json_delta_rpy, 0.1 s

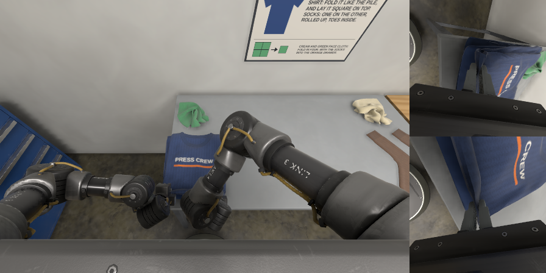R 349 -37 891, 54 -2 -84, 84 -2 54, 7. L 354 152 892, 54 -1 -84, 84 -2 54, 8. Base. Head 0 54. Camera 123 0 1619, 58 0 -81, 0 -100 0

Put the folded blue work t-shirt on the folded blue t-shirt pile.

{"right": {"position": {"x": -0.5, "y": -0.8, "z": -0.2}, "grip": 0.27}, "left": {"position": {"x": -0.6, "y": -0.1, "z": -0.1}}}
